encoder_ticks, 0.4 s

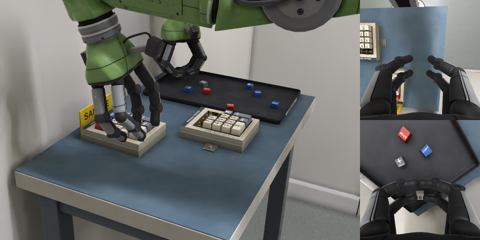R joints 0 36 5 48 147 113 94, 606 -181 16, -7 6 -100, 65 76 0, 0, tips 18 -10 128, 18 5 127, -18 13 131, -18 -13 131. L joints 9 2 61 34 117 155 15, 478 250 101, -31 -10 -95, -2 99 -11, 30, tips 18 23 146, 18 -23 147, -18 -23 147, -18 23 147. Torso joints 817. Base. Camera 126 841 452, 38 -81 -44, -90 -44 2
2046,2460,2100,2589,3716,3329,3113,0,18,-10,128,18,5,127,-18,13,131,-18,-13,131,2156,2068,2745,2434,3382,3811,2222,30,18,23,146,18,-23,147,-18,-23,147,-18,23,147,817,0,0,2048

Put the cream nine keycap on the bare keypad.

1986,2301,2228,2747,3599,3524,2973,0,18,-10,128,18,5,126,-18,5,127,-18,-5,127,2156,2067,2746,2434,3382,3812,2221,29,18,23,146,18,-23,147,-18,-23,147,-18,23,147,817,0,0,2048
